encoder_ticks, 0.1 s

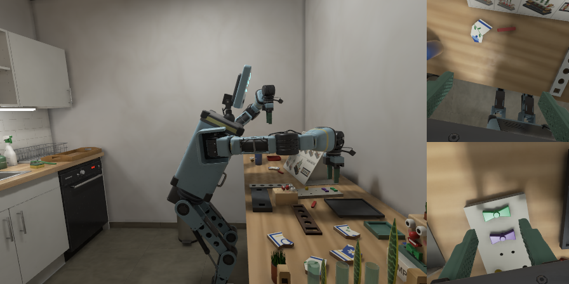R joints 122 25 -94 64 94 -89 33, 637 -195 78, -1 -1 -100, 11 -99 0, 54. L joints 150 44 -76 108 126 -115 75, 378 210 354, 0 0 -100, 0 -100 0, 110. Torso joints 392. Base. Camera 187 -1363 451, -12 98 -14, 99 11 -5
3430,2332,973,2779,3120,1033,2419,54,3756,2553,1180,3274,3479,739,2896,110,392,0,0,2048

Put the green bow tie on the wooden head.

3406,2326,970,2770,3099,1060,2412,54,3756,2554,1181,3274,3480,740,2896,110,393,0,0,2048
